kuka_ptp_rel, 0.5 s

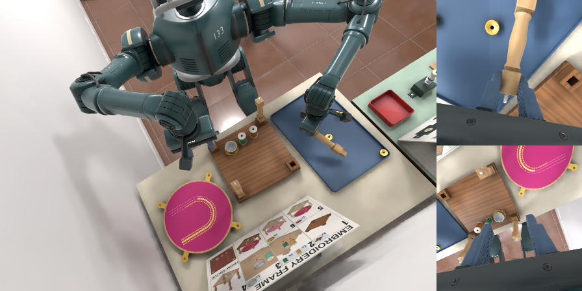R joints 125 19 -98 69 -60 105 -128, 489 -93 347, 0 0 -100, 0 -100 0, 48. L joints 105 57 -108 109 -85 83 -91, 439 267 99, 1 1 -100, 63 -78 0, 23. Torso joints 324. Base. Camera 785 -4 982, -42 -6 -91, 27 95 -18

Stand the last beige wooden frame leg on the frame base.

R: PTP_REL {A1 0.13, A2 -0.10, A3 0.06, A4 -0.25, A5 0.06, A6 0.20, A7 -0.08}
L: PTP_REL {A1 -2.86, A2 -1.53, A3 5.90, A4 -18.71, A5 30.65, A6 -1.51, A7 10.67}
L: GRIP(1.9)
SET_torso({t1 -1.6})
